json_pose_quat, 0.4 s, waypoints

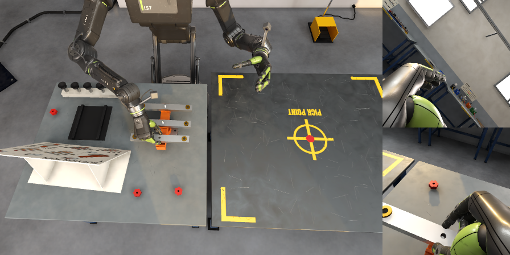R 612 25 114, 0 44 -90, 100 -1 0, 14, tips 16 26 124, 15 65 125, 7 45 62, -10 43 56, -22 42 51. L 456 356 341, 61 -78 13, -76 -62 -17, 96, tips 15 12 123, 21 -106 124, 4 -106 125, -13 -107 122, -28 -104 102. Base. Camera 989 200 965, -45 -4 -89, -5 100 -3
{"right": {"position": [0.612, 0.025, 0.114], "rotation": [0.161, -0.690, -0.687, -0.161], "gripper": 0.014, "thumb": [0.016, 0.026, 0.124], "index": [0.015, 0.065, 0.125], "middle": [0.007, 0.045, 0.062], "ring": [-0.010, 0.043, 0.056], "little": [-0.022, 0.042, 0.051]}, "left": {"position": [0.456, 0.356, 0.341], "rotation": [0.269, 0.566, -0.340, 0.701], "gripper": 0.096, "thumb": [0.015, 0.012, 0.123], "index": [0.021, -0.106, 0.124], "middle": [0.004, -0.106, 0.125], "ring": [-0.013, -0.107, 0.122], "little": [-0.028, -0.104, 0.102]}, "base": [0.000, 0.000, 0.000]}

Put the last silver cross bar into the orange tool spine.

{"right": {"position": [0.612, 0.025, 0.105], "gripper": 0.001, "thumb": [0.016, 0.046, 0.118], "index": [0.019, 0.045, 0.118], "ring": [-0.011, 0.043, 0.056], "little": [-0.021, 0.042, 0.051]}}
